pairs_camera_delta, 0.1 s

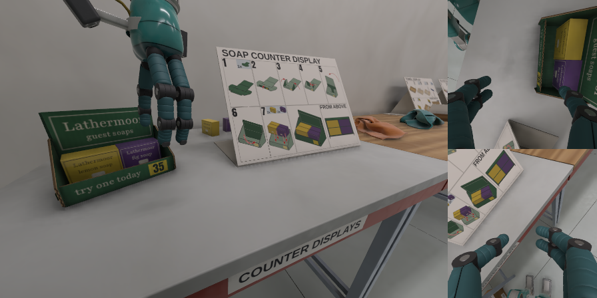R 323 -31 150, 1 49 87, 85 45 -26, 42, tips 0 -30 146, 12 29 147, -12 29 147. L -101 -37 229, -11 95 30, -66 -30 69, 106, tips 0 67 146, 12 -56 146, -12 -56 147. Base. Head 32 21. Camera 157, 0 -94 -35

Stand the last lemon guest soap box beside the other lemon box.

R: position x=+0 y=+0 z=+0 grip=+1 thumb thumb_x=+0 thumb_y=+0 thumb_z=+0 index index_x=+0 index_y=+0 index_z=+0 middle middle_x=+0 middle_y=+0 middle_z=+0 | L: position x=+1 y=-50 z=+18 rotation rx=-3.0 ry=+6.0 rz=+1.2 grip=-20 thumb thumb_x=+0 thumb_y=-10 thumb_z=-1 index index_x=+0 index_y=+12 index_z=+0 middle middle_x=+0 middle_y=+12 middle_z=+0 | base forward=+0 left=+0 turn_left=+0.0
